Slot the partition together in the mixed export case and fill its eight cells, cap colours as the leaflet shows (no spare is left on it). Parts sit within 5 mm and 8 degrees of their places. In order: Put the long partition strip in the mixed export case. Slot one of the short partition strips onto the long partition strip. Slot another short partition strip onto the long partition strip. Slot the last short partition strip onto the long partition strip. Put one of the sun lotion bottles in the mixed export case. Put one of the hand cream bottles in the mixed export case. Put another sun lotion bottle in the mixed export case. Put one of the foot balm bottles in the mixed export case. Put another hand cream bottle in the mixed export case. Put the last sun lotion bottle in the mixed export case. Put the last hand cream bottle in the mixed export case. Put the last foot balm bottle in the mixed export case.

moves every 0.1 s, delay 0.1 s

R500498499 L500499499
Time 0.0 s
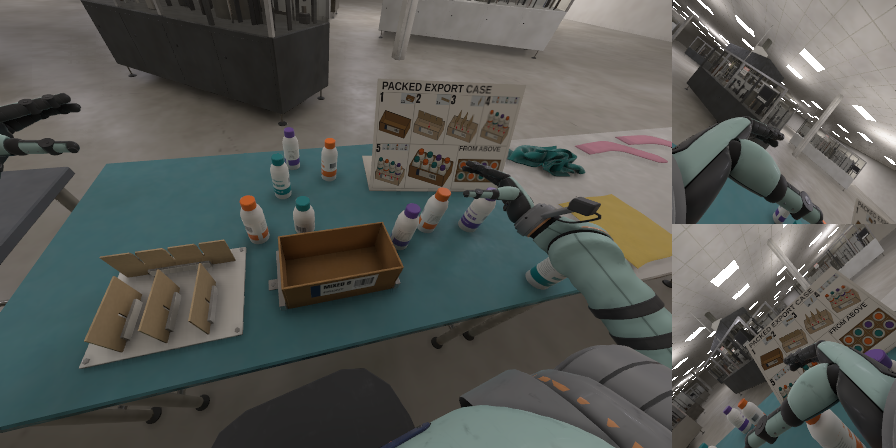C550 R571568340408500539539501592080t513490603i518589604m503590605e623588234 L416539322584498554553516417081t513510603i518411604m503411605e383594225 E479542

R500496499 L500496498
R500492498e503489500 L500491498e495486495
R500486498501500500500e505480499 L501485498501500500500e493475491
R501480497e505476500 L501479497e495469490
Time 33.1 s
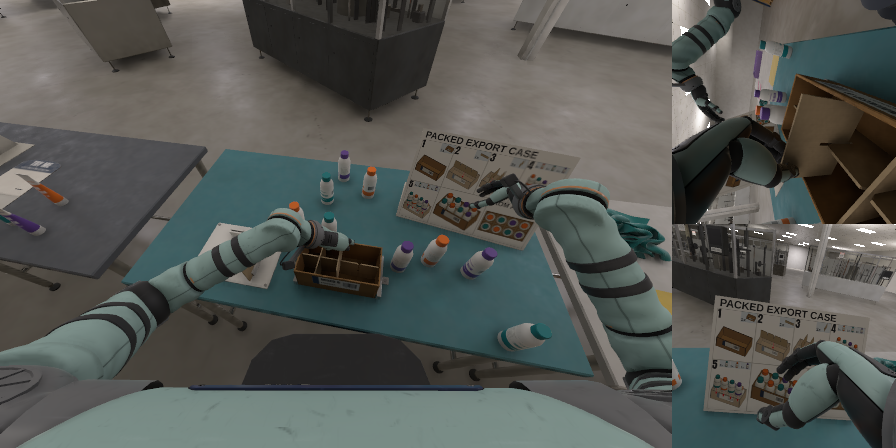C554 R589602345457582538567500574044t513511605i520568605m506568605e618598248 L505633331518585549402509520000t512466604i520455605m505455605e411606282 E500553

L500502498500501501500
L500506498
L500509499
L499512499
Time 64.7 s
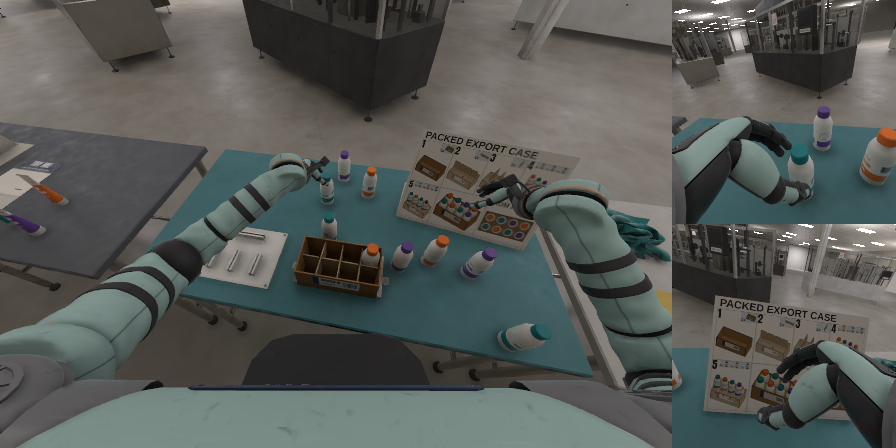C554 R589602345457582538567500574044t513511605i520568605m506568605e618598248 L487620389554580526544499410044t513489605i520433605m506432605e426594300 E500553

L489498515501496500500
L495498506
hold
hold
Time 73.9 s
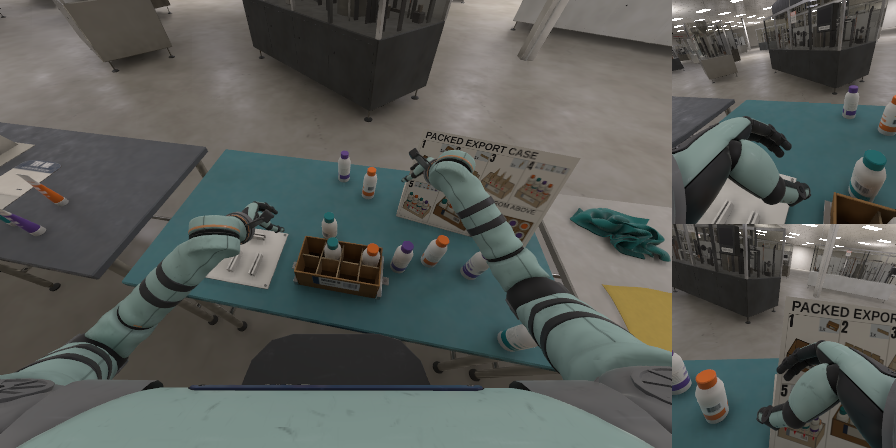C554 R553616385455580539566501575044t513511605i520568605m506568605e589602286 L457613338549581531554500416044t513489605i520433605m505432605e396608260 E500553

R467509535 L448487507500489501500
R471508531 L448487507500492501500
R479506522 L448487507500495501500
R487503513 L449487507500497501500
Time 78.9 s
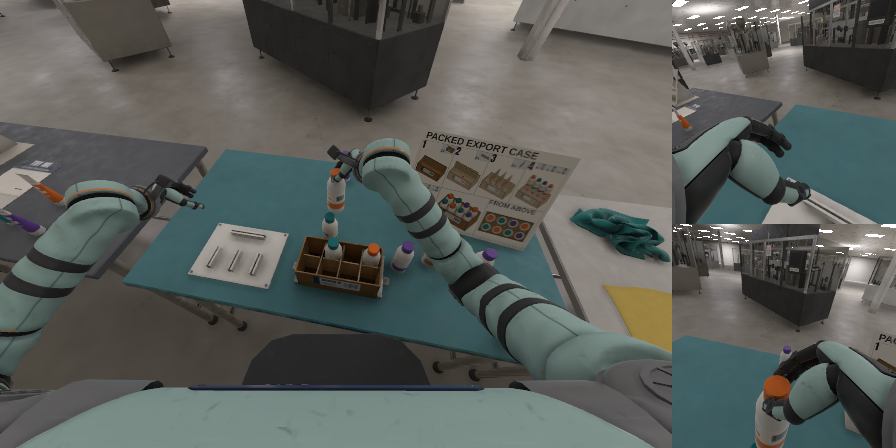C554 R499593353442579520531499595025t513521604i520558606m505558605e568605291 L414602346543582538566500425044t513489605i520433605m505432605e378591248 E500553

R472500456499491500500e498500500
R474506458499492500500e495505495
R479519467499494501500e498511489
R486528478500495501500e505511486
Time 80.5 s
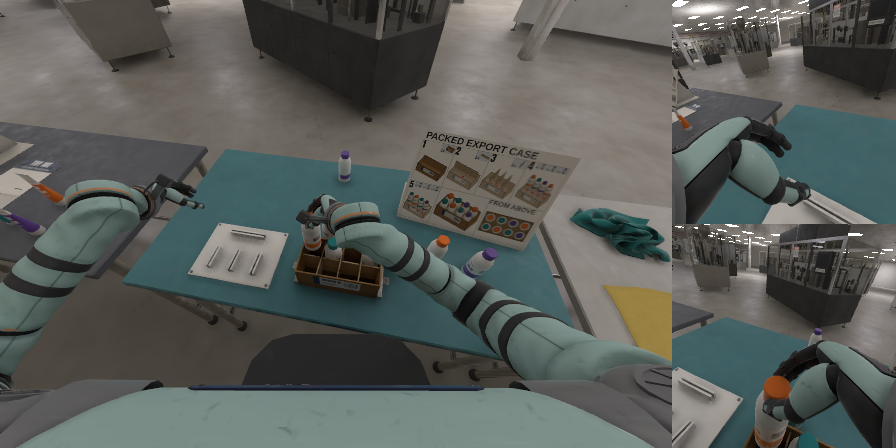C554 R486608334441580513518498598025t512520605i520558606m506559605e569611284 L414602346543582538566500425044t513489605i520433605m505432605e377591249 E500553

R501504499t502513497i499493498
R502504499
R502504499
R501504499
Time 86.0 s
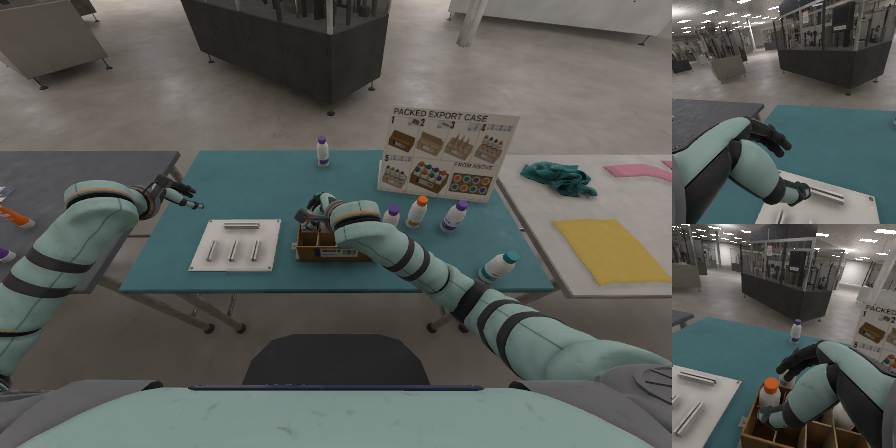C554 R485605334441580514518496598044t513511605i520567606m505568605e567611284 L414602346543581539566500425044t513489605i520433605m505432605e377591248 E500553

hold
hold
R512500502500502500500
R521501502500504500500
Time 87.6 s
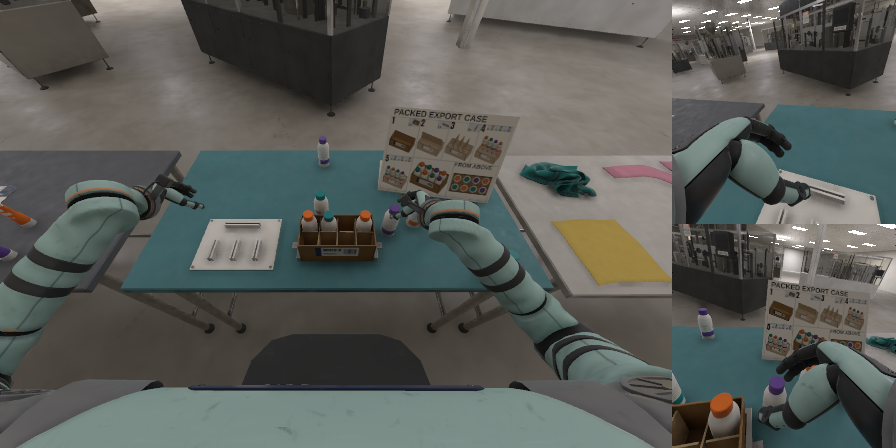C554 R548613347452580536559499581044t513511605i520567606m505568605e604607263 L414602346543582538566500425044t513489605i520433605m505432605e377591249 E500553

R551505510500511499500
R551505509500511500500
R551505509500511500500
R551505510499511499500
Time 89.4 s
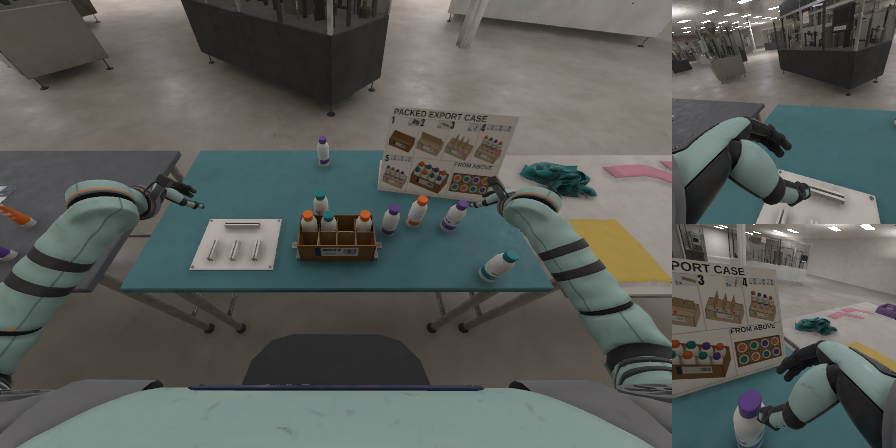C554 R605620360471581550587500550044t513511605i520567606m505568605e617598254 L414602346543582538566500425044t513489605i520433605m505432605e377591249 E500553

hold
hold
R496506502500501500500
R492514506
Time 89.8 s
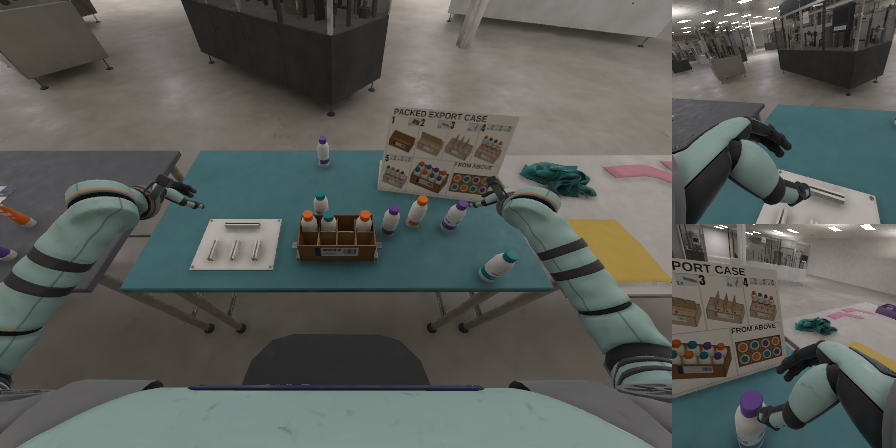C554 R604621360471581550587500550044t513511605i520567606m505568605e616599255 L414602346543582538566500425044t513489605i520433605m505432605e377591249 E500553

R491518509
R491518511t500504500i500497500m500497500
R493516510t500506500i500495500m500495500
R495512507i500495500
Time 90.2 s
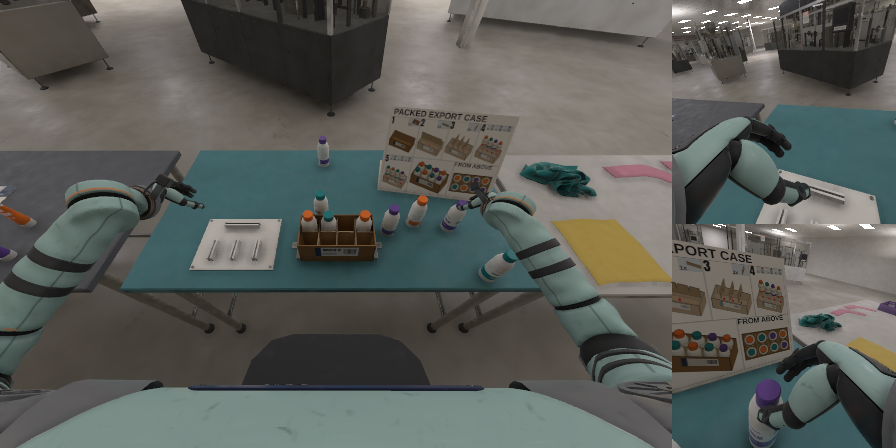C554 R600630365471581550587500549039t513513605i520565606m505565605e611603259 L414602346543582538566500425044t513489605i520433605m505432605e377591249 E500553

R498506502t500505500i500494500m500495500
R499500500t500504500i500494500m500495500
Rt500504500i500494500m500495500e502498501
Rt500504500i500493500m500495500
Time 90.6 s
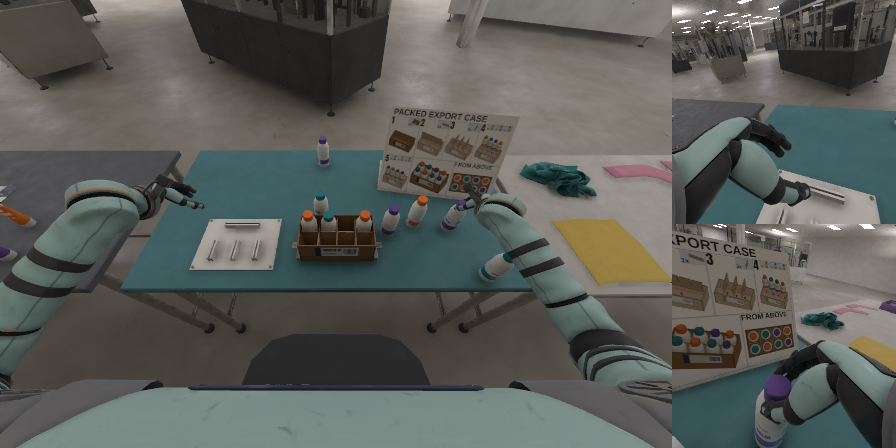C554 R600632366471581550587500549029t513518605i520559606m505560605e610604260 L414602346543582538566500425044t513489605i520433605m505432605e377591249 E500553

Rt499500500i500498500m500495500
Rt500505499i499497499m500498499
Rt501511497i499495498m500497498
Rt501516496i499493498m500496498
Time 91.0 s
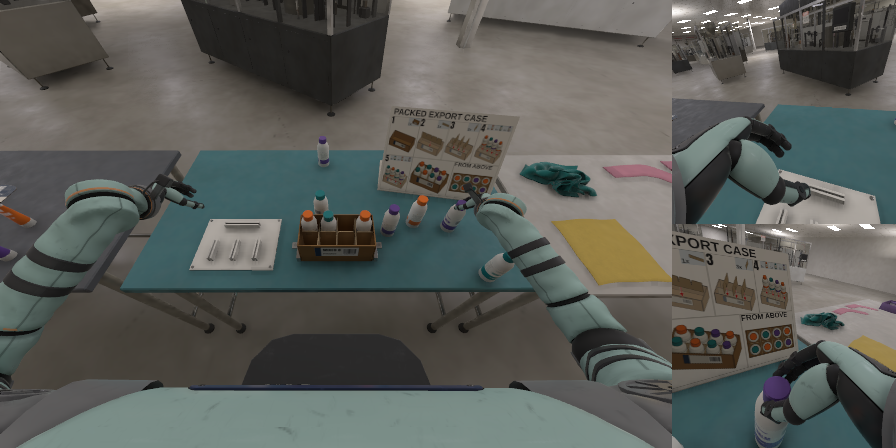C554 R600632366471581550587500549026t513518605i520557606m505558605e610603260 L414602346543582538566500425044t513489605i520433605m505432605e377591249 E500553

R500497498m500495498
R500489499i499492498m500494498
R501478499500499500500m500493498
R501465499500498500500t502513497
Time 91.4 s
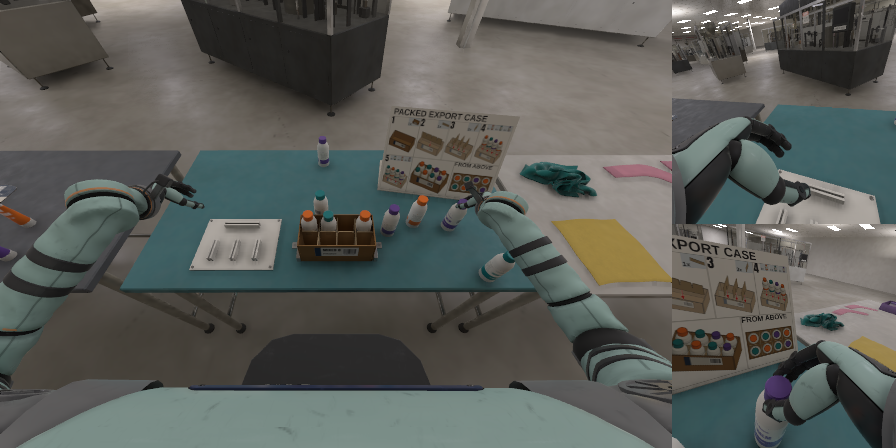C554 R600627366471582550587500550025t512520604i520556606m505558605e611602260 L414602346543582538566500425044t513489605i520433605m505432605e377591249 E500553

R500454499501497500500e512484506
R497449498500496500500e512481509
R493448498500496500500e510482512
R484452497500495500500
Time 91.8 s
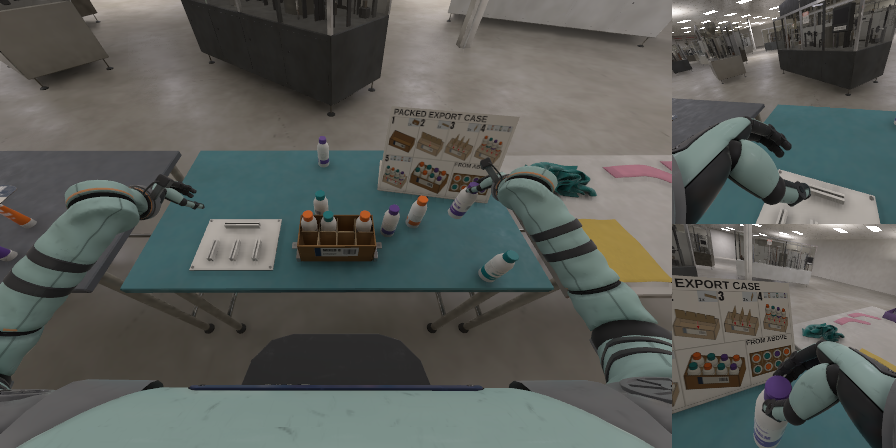C554 R598607366468581549584500554025t513520604i520556606m505558605e616595264 L414602346543582538566500425044t513489605i520433605m505432605e377591249 E500553

R474457496500494500500
R463467495500493500500
R455478493500492500500
R451488493500492500500
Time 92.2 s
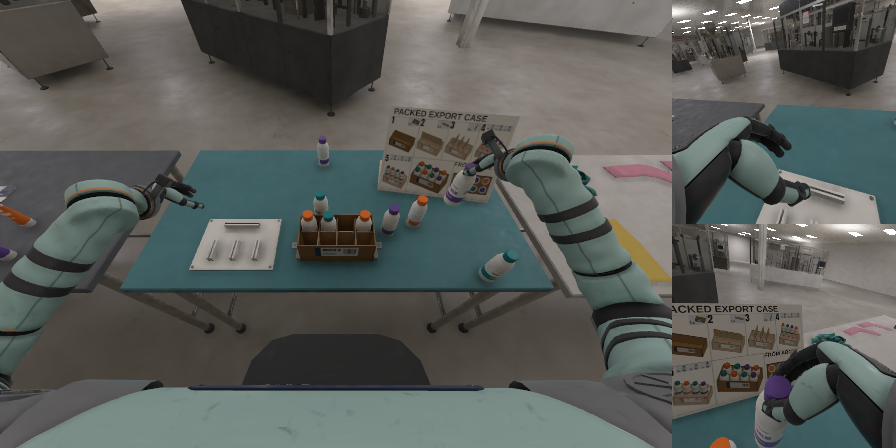C554 R583593364464581546578500562025t513520604i520556606m505558605e614592271 L414602346543582538566500425044t513489605i520433605m505432605e377591249 E500553

R449494493500492501500
R449498492500492501500
R449498492500492500500
R449498493500493500500
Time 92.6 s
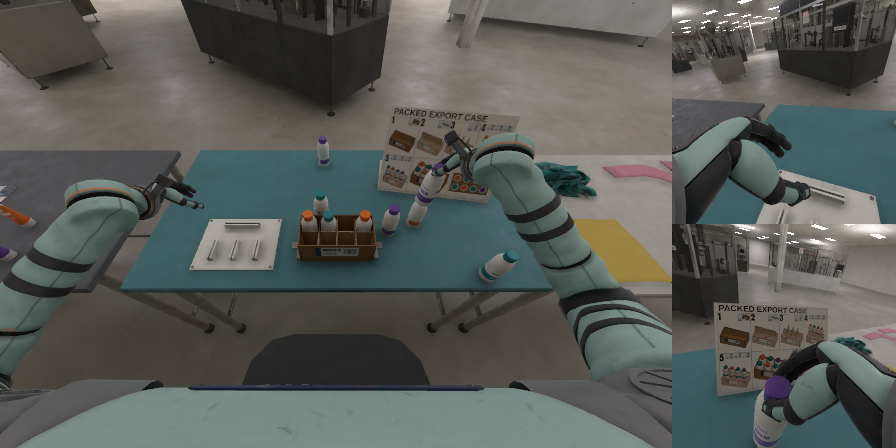C554 R560592361459581541570500571025t513520604i520556606m505558605e606595279 L414602346543582538566500425044t513489605i520433605m505432605e377591249 E500553

R450498493500493501500e477504518
R450498492500492501500e476503518
R450498492500492500500e473504518
R450498492500493500500e470504517
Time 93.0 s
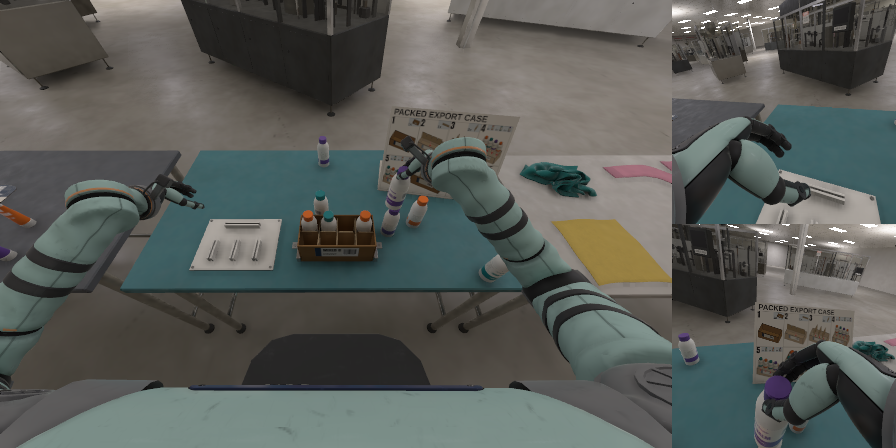C554 R540593358455581537563500577025t513520604i520556606m505558605e598597285 L414602346543582538566500425044t513489605i520433605m505432605e377591248 E500553

R450498492500493501500e469502516
R450501493500492501500
R454506493500492500500
R466518494500494500500
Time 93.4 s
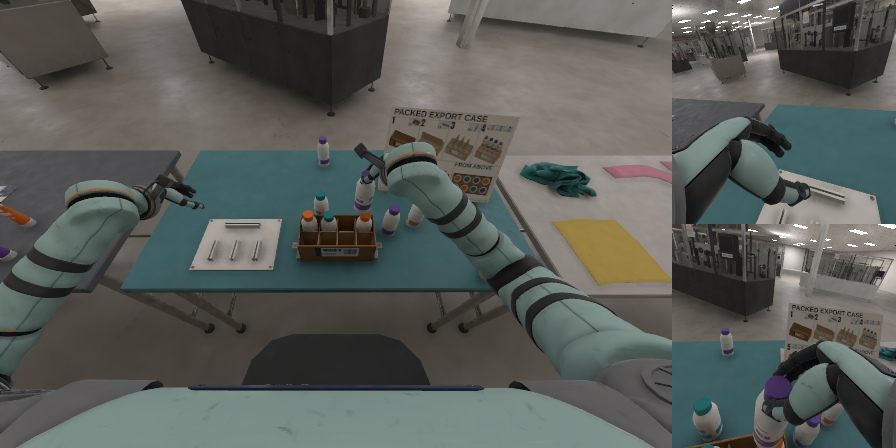C554 R516594355451582531553500585025t513520604i520556606m505558605e581599293 L414602346543582538567500425044t513489605i520433605m505432605e377591248 E500553

R479528496
R491525497500498501500e503505494
R500517498
R503508498
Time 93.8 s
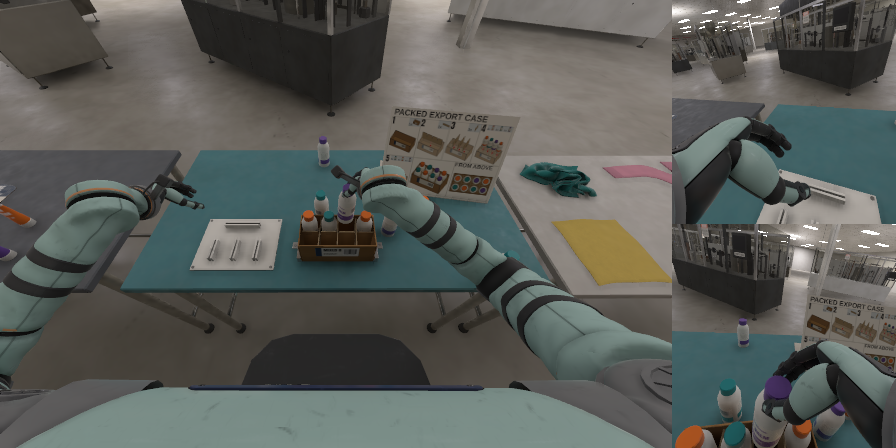C554 R510605354450581529550500586025t513520604i520556606m505558605e581601291 L414602346543582538566500425044t513489605i520433605m505432605e378591248 E500553

hold
hold
R500498499
hold
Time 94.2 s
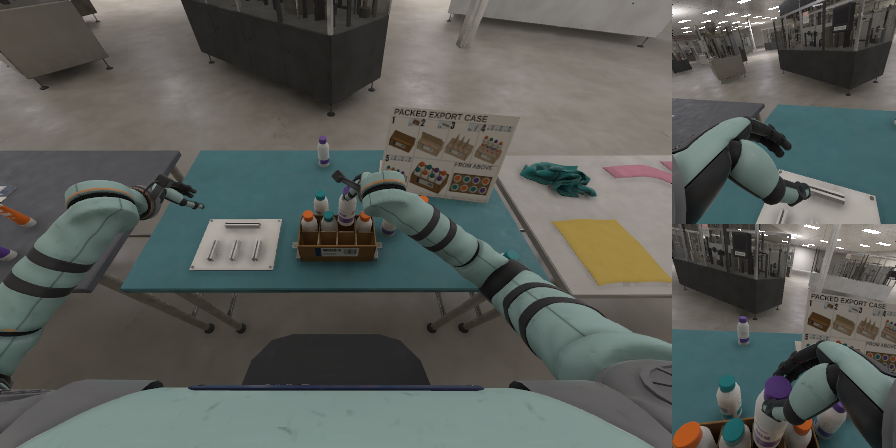C554 R510606354450581529550500586025t513520604i520556606m505558605e581602291 L414602346543582538566500425044t513489605i520433605m505432605e377591248 E500553

R501499499500500499500
R501501499499500498500
R501503499499500498500
R501503499
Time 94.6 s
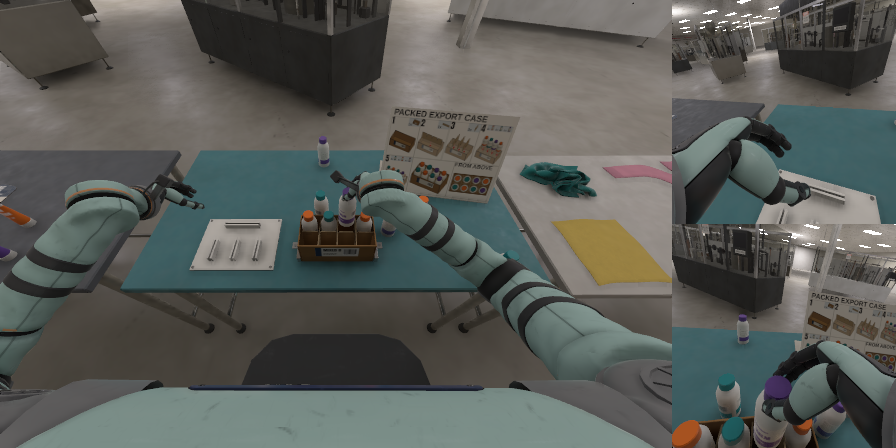C554 R509607355452583528550500586025t513520604i520556606m505558605e580602291 L414602346543582538566500425044t513489605i520433605m505432605e377591248 E500553

R501503499
R501504499
R501504499
R501503499t503514497
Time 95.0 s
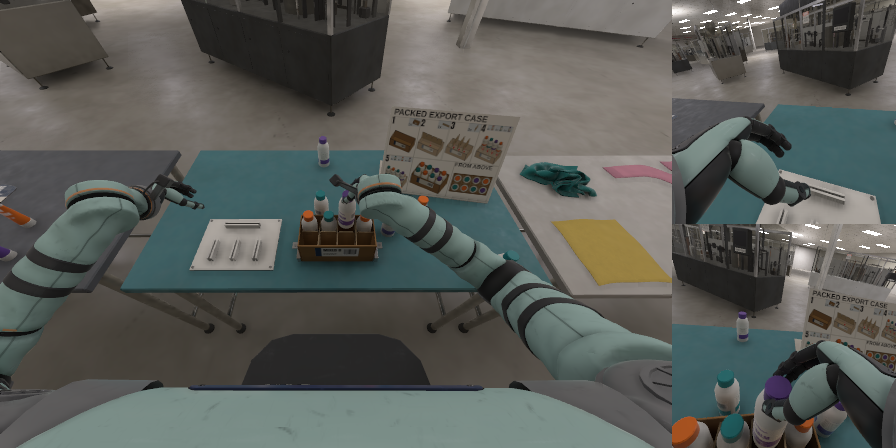C554 R509609355452583528550500586025t513520604i520556606m505558605e580602290 L414602346543582538566500425044t513489605i520433605m505432605e377591248 E500553

R502503499
R502504499
hold
hold
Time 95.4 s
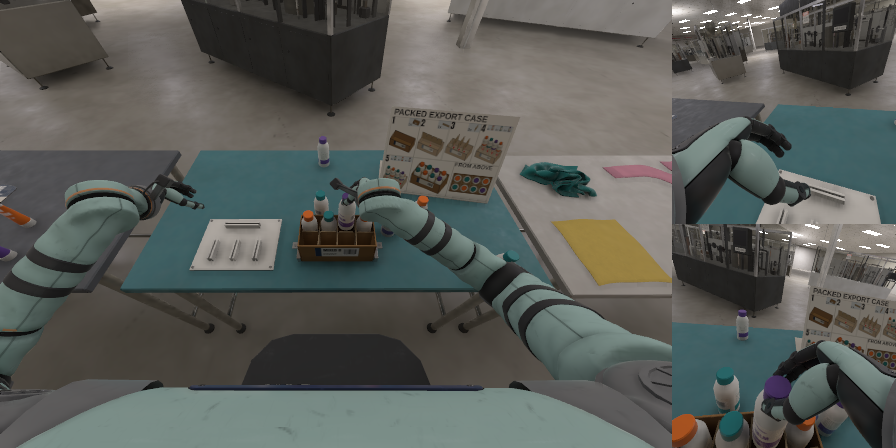C554 R509611355452583528550500586025t514520604i520556606m505558605e581603289 L414602346543582538566500425044t513489605i520433605m505432605e377591248 E500553

hold
hold
hold
R502498498
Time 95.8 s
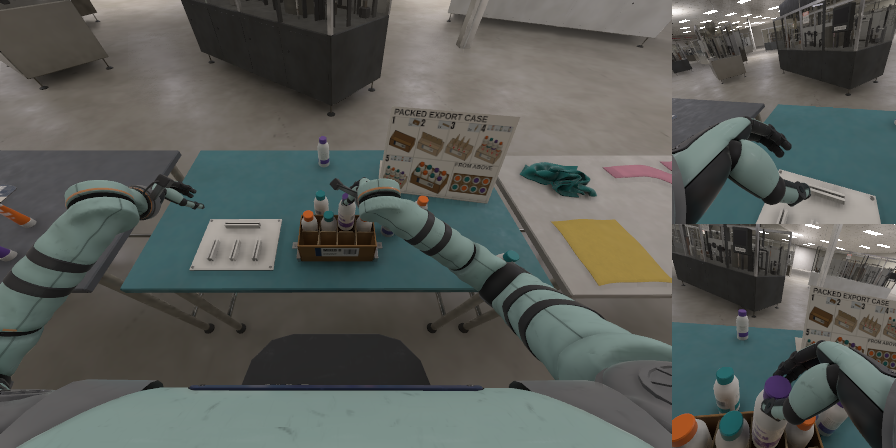C554 R509611355452583528550500586025t514520604i520556606m505558605e581603289 L414602346543582538566500425044t513489605i520433605m505432605e377591248 E500553

hold
hold
Rt500514497m500494498
hold
R501500499
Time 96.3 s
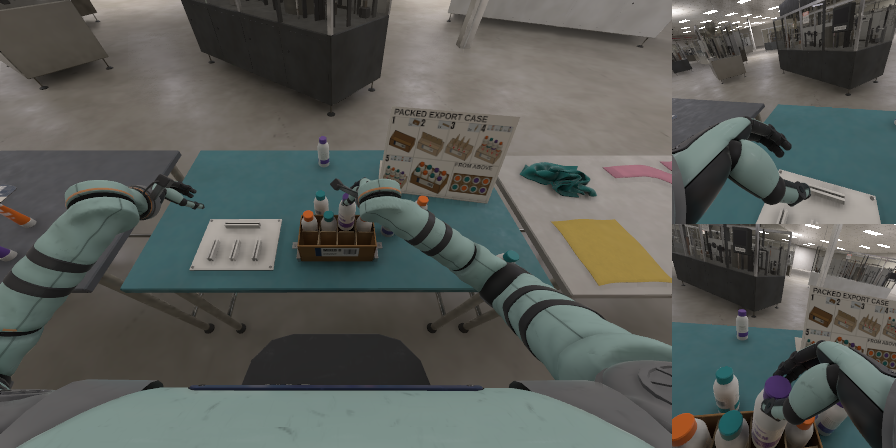C554 R510611355452583528550500586025t514520604i520556606m505558605e581603289 L414602346543582538566500425044t513489605i520433605m505432605e377591248 E500553

R501505499
R502512499e504501498
R501519499e505502496
R501524498e504504494
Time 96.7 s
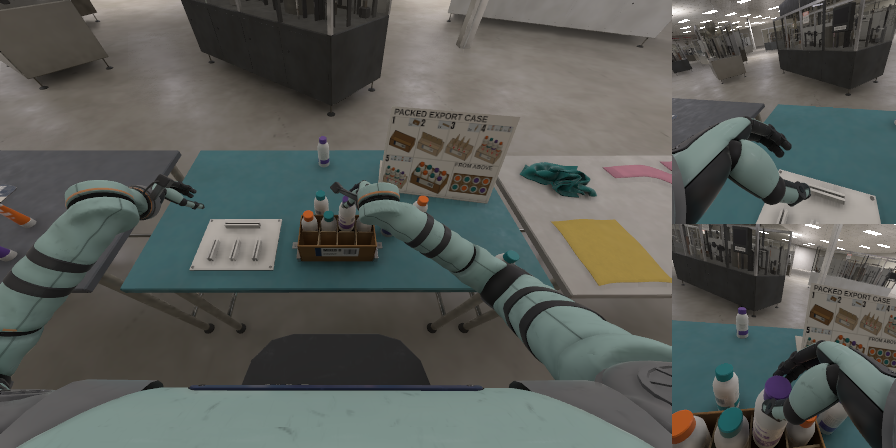C554 R510615355452583528550500586025t513520604i520556606m505558605e582603289 L414602346543582538566500425044t513489605i520433605m505432605e377591248 E500553

R501525498e503504493
R501524498e502504494
R501518499e501503496
R501512499t502511498i499494499m500495499e500502498
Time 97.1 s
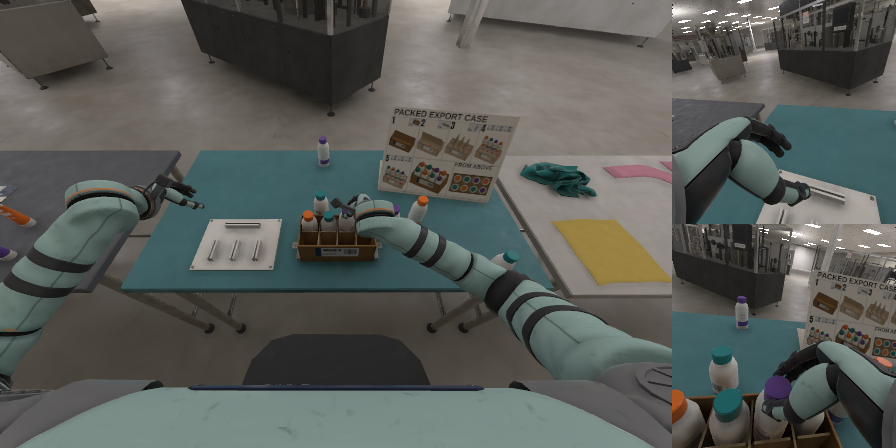C554 R509626355452583528550500586025t513519604i520556605m505558605e583605286 L414602346543582538566500425044t513489605i520433605m505432605e377591248 E500553

R501505498t501504500i500498500m500498500
R501501498t500499500i500501500m500501500
Rt500499500i500501500
R501498499t500498500i500502500m500502500
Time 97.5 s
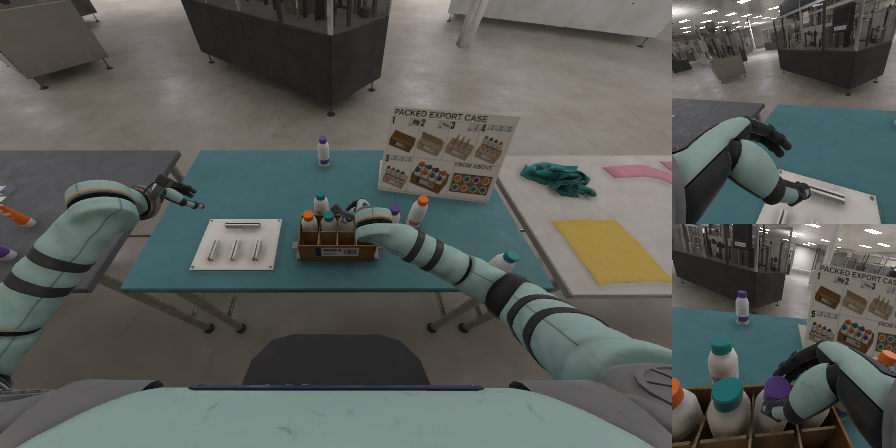C554 R509630354452583528550500586027t513518605i520557606m505559606e583606285 L414602346543582538566500425044t513489605i520433605m505432605e377591248 E500553

Rt500498500i500503500m500503500
Rt500495500i500507500m500506500
Rt500496500
hold
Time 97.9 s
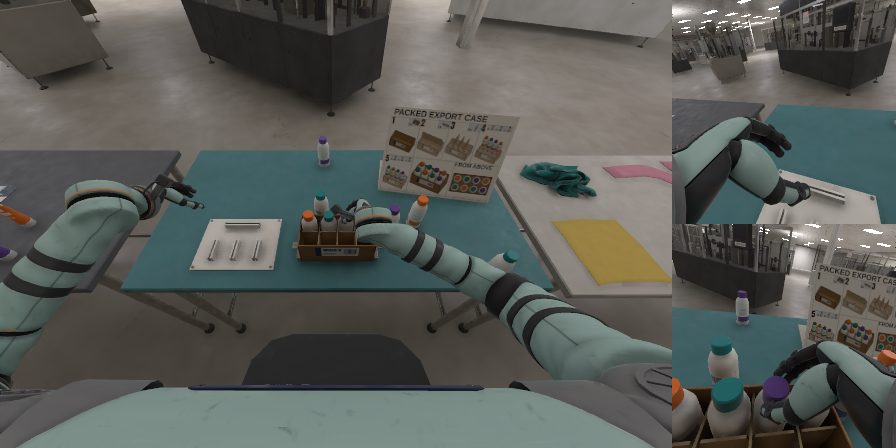C554 R509630355452583528550500586035t513515605i520562606m505563606e583606285 L414602346543582538566500425044t513489605i520433605m505432605e377591248 E500553

Rt500499500
hold
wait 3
R501489499
R499479502500499500500t500499500i500502500m500502500
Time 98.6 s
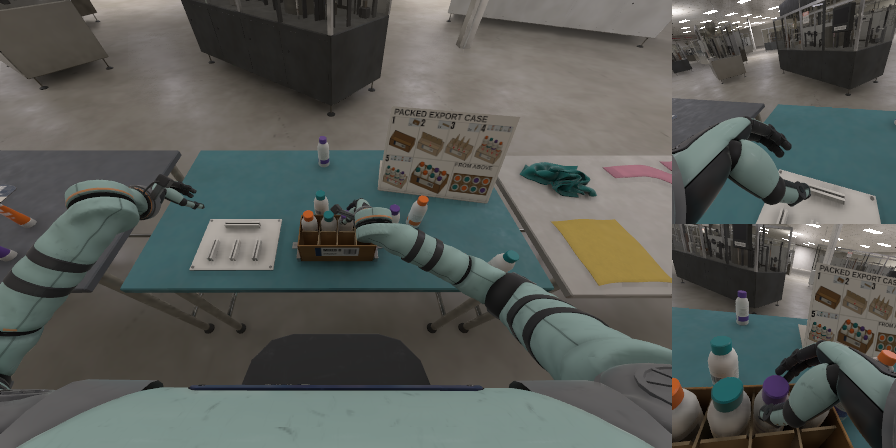C554 R509630355452583528550500586039t512513605i520565606m505565606e583605285 L414602346543582538566500425044t513489605i520433605m505432605e377591249 E500553

R492477515500496500500t500498500i500503500
R484480529501492500500e490478527
R481487535501487500500
R482493535500484501500
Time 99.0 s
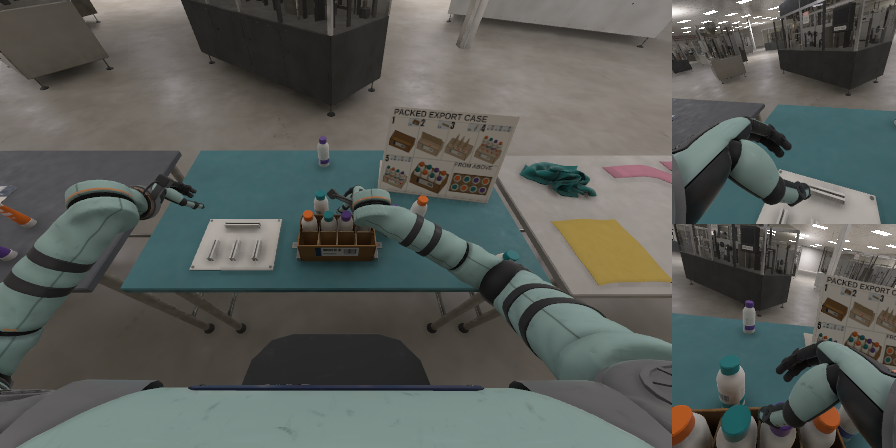C554 R504621363450583524542499591043t512512605i520567606m505567606e579598295 L414602346543582538567500425044t513489605i520433605m505432605e377591249 E500553

R486495529500484501500
R490495521501486501500
R495496513501490501500
R498497507501494501500
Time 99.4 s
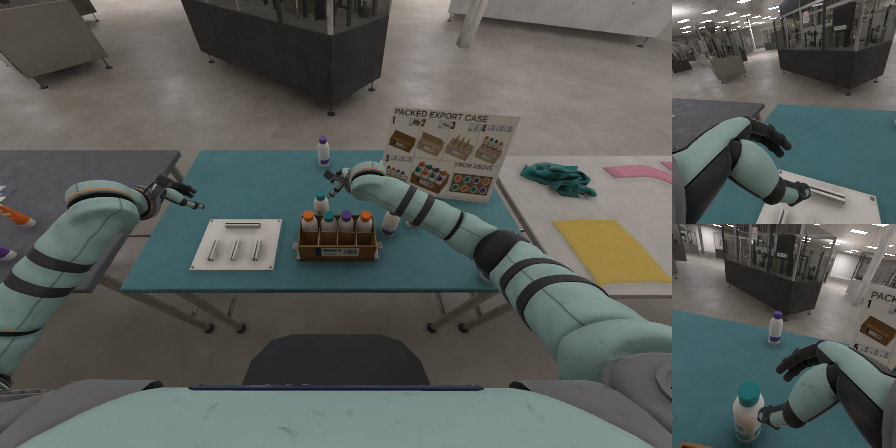C554 R498620374445583512522500598043t512511605i520568606m505567606e577590301 L414603346543582538566500425044t513489605i520433605m505432605e378591248 E500553

R500497503
hold
hold
R501499499
hold
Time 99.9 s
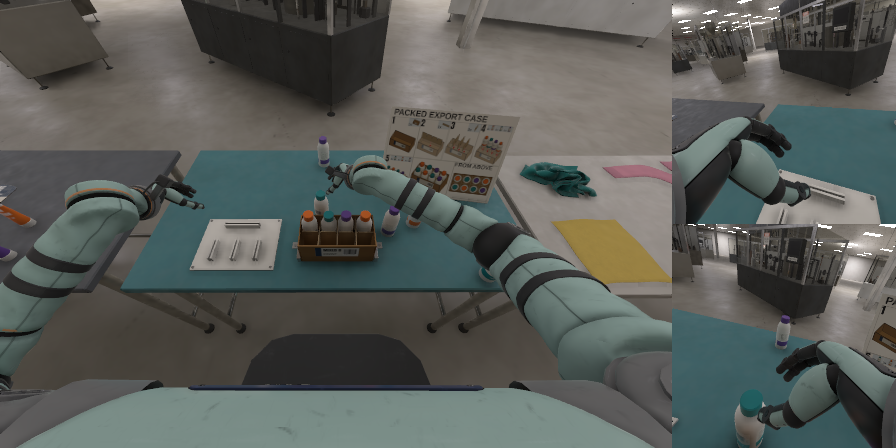C554 R497620376444582511518499598043t512511605i520568606m505567606e577589302 L414603346543582538566500425044t513489605i520433605m505432605e377591248 E500553

hold
R496506499
R491514500
R487519500500499501500
R487520500t500504500i500496500m500497500
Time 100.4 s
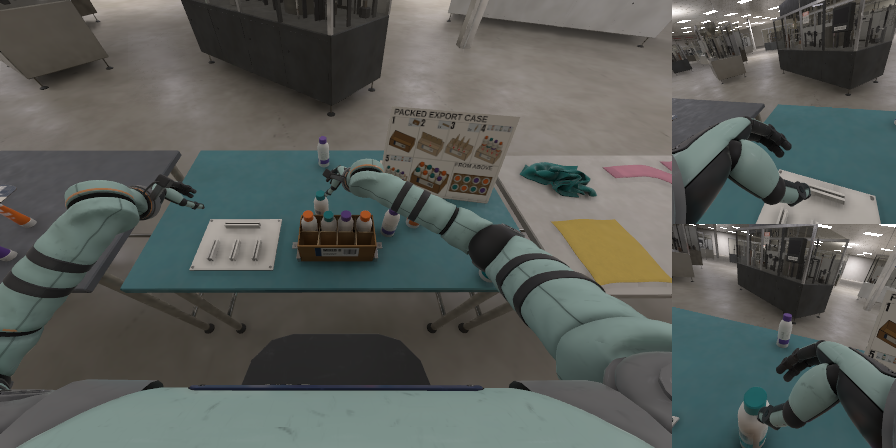C554 R494624376444582511518500598043t512511605i520568606m505567606e573591302 L414602346543582538566500425044t513489605i520433605m505432605e377591248 E500553

R489517500500500500500t500506500i500494500m500495500
R492512500m500495500
R496506500t500505500i500493500m500495500
Rt500505500i500493500m500495500
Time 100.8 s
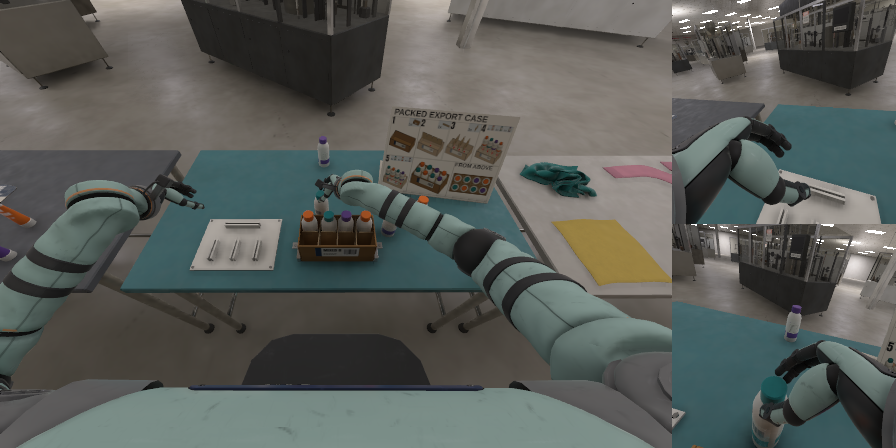C554 R490632377444582510518500598034t513516605i520562606m505563606e568593301 L414603346543582538566500425044t513489605i520433605m505432605e378591248 E500553

Rt500505500i500492500m500494500
Rt500505500i500492500m500494500
Rt500503499i499496499m500499499
Rt501509498i499495498m500498499
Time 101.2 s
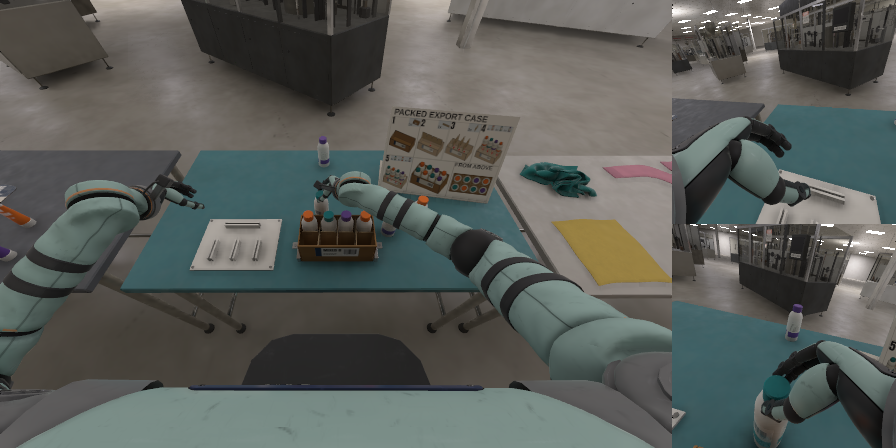C554 R489632377444582510518500598026t512518605i521556607m505558606e568593301 L414602346543582538566500425044t513489605i520433605m505432605e377591248 E500553

Rt501514496i498494497m500496498
Rt502517496i499492498m500494498
R501497499t502515496
R501489499i499491498m500493498e503494504
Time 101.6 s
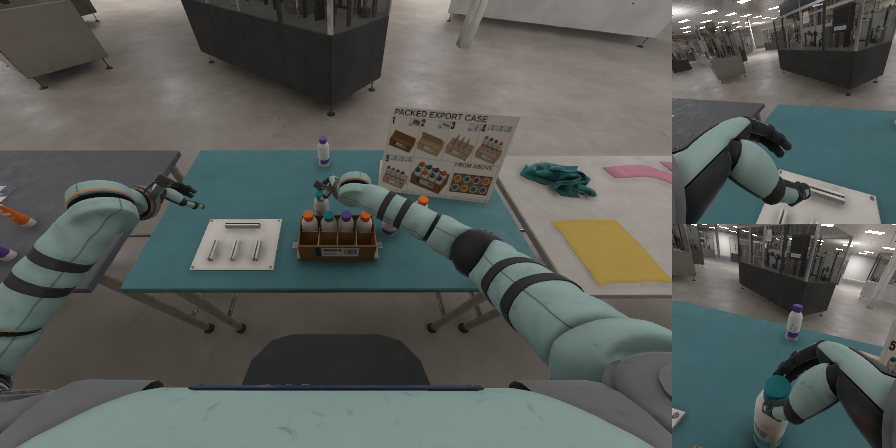C554 R489632377444582510518500598025t512520604i520557606m505558605e568593301 L414603346543582538566500425044t513489605i520433605m505432605e378591248 E500553

R501479499
R502468499
R501457498
R501451498
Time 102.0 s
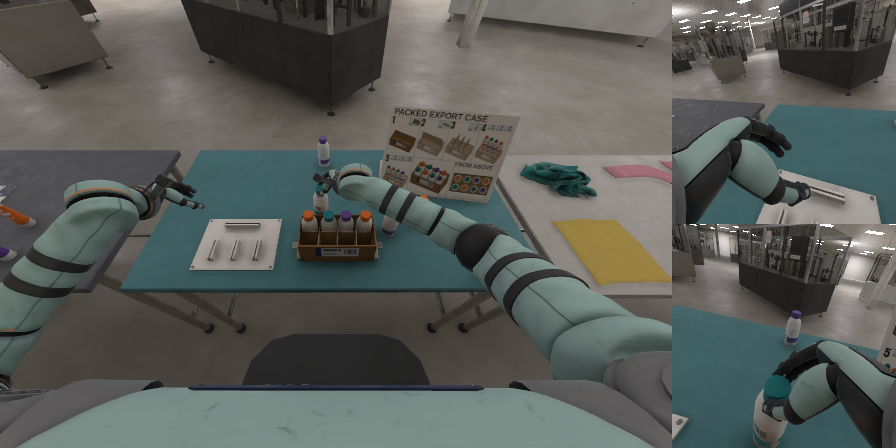C554 R489622377443582510518500598025t512520604i521556606m506558605e570588304 L414602346543582538566500425044t513489605i520433605m505432605e377591248 E500553

R501449498e504477512
R500449495
R499452489
R496464474
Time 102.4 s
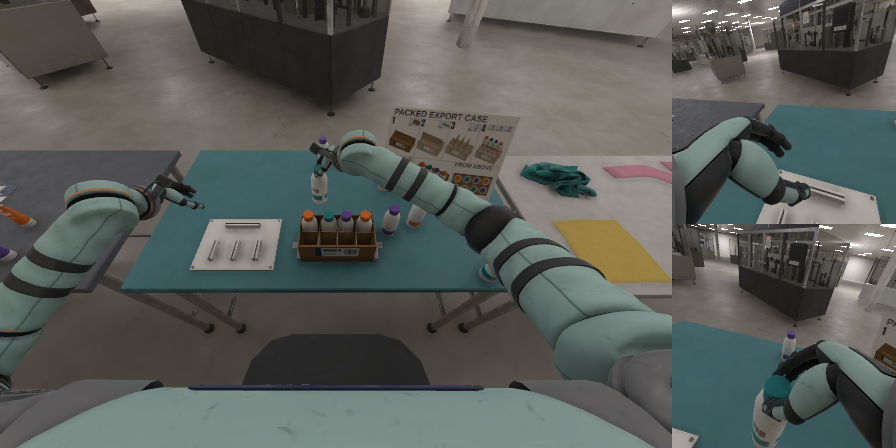C554 R489600376443582510518500598025t513520604i521556606m506558605e572580308 L414603346543582538566500425044t513489605i520433605m505432605e377591248 E500553

R493477460
R492488453e504506497
R491496451e501509496
R491504451e498513494
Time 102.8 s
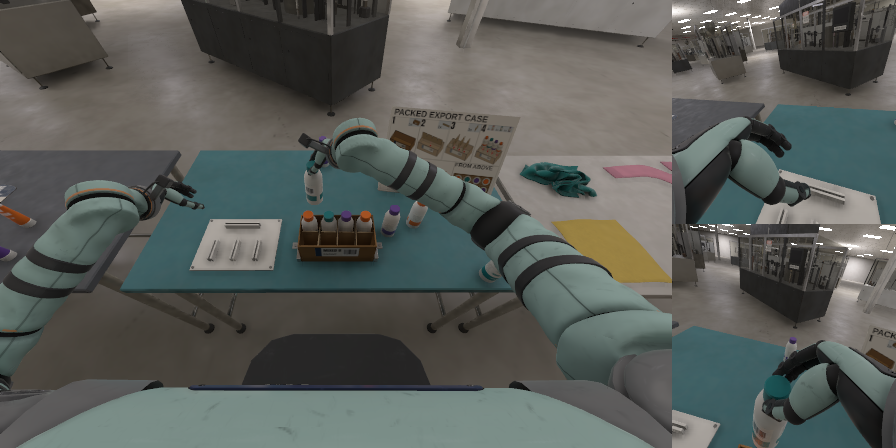C554 R486592359443582511518499598025t513520604i521556606m506558605e573582307 L414602346543582538566500425044t513489605i520433605m505432605e377591248 E500553

R491510454e496516492
R493520465e497519489
R496528479e500519488
R499525489e502514491
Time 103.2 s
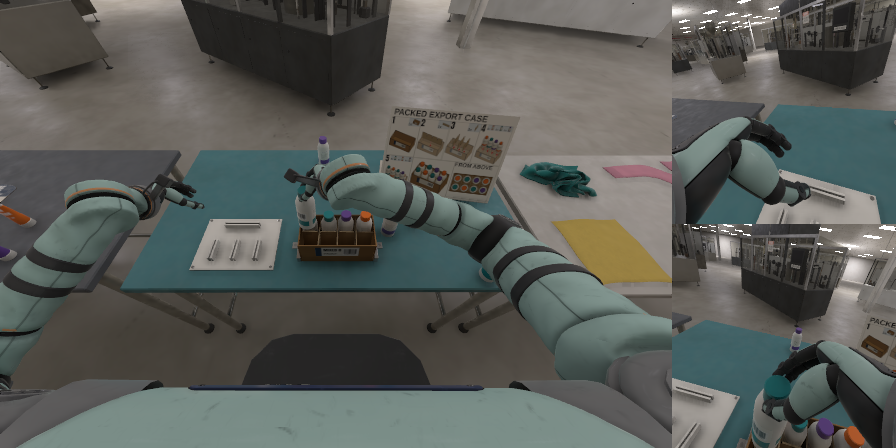C554 R482597343444582511518499598025t513520604i521556606m506558605e573588304 L414602346543582538566500425044t513489605i520433605m505432605e378591248 E500553

R501517495e502508494
hold
R501500499
R501499499
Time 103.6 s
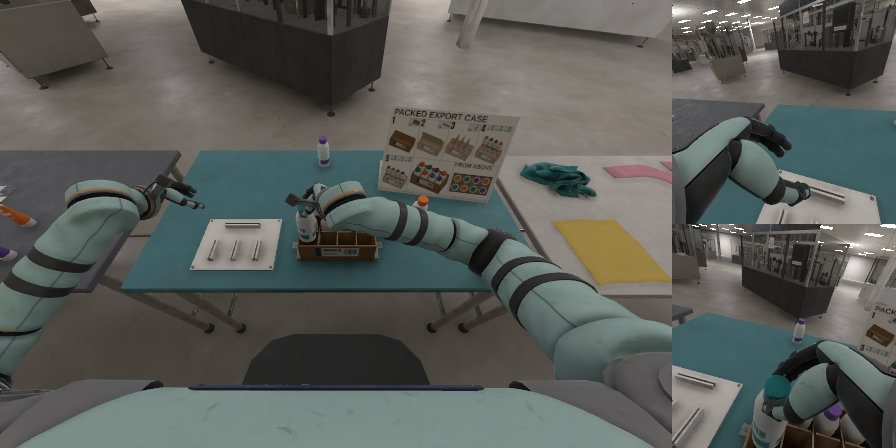C554 R482606341444582510518500598025t513520604i521556606m506558605e573592301 L414603346543582538566500425044t513489605i520433605m505432605e377591248 E500553

hold
hold
R501500500499500499500
R501502501
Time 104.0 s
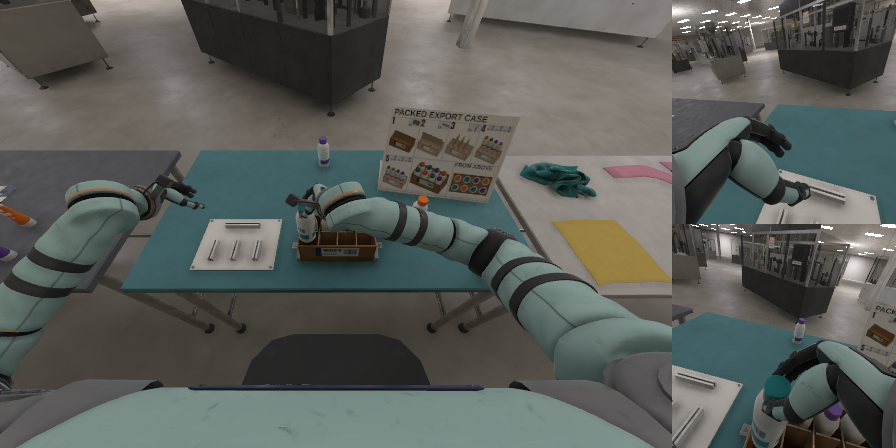C554 R482606341444582510518500598025t513520604i521556606m506558605e573592301 L414603346543582538566500425044t513489605i520433605m505432605e378591248 E500553

R500503501500500499500
R500503500500500498500
R501503500
R502504499
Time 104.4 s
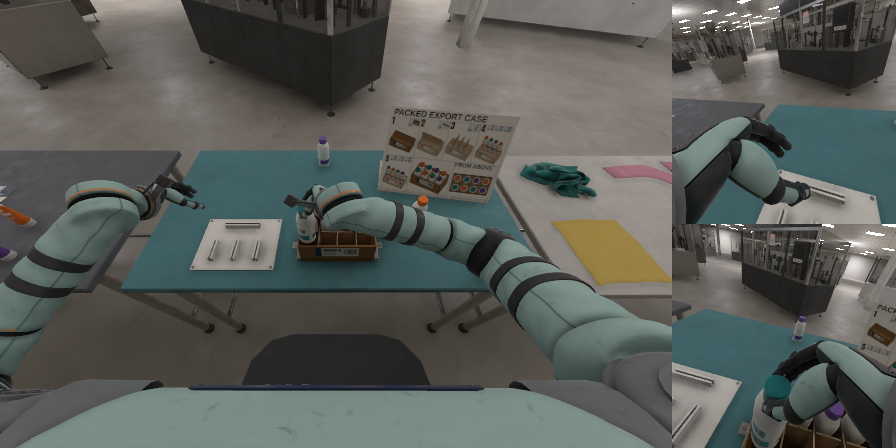C554 R481608342446584509518501598025t513520604i521556606m506558605e572592301 L414603346543582538566500425044t513489605i520433605m505432605e378591248 E500553

R502504499
R501504499
R501504499
R501504498
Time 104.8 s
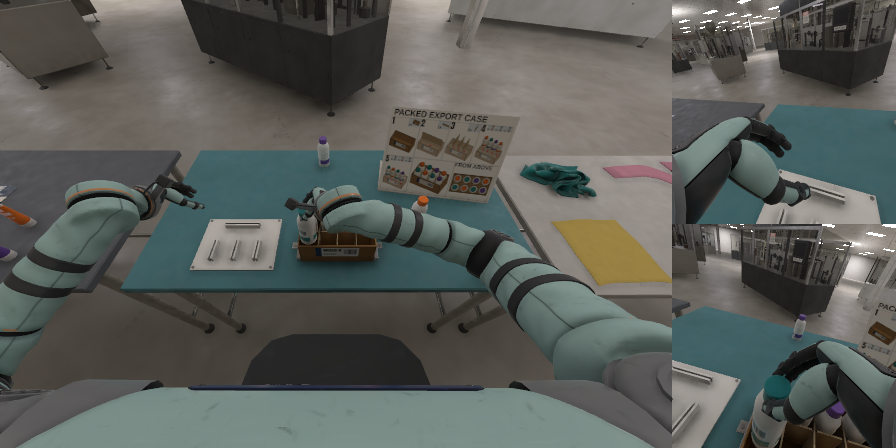C554 R481611342446584509518501598025t513520604i521556606m506558605e572593300 L414603346543582538566500425044t513489605i520433605m505432605e378591248 E500553

R501504498
R501502499
hold
hold
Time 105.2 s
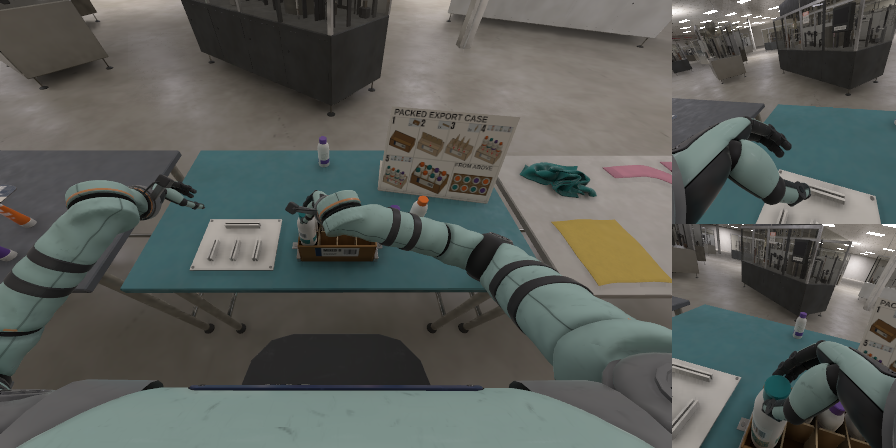C554 R481613342446584509518501598025t513520604i521556606m506558605e573594300 L414603346543582538566500425044t513489605i520433605m505432605e378591248 E500553

R502499499
R502505498
R501512498
R501519499
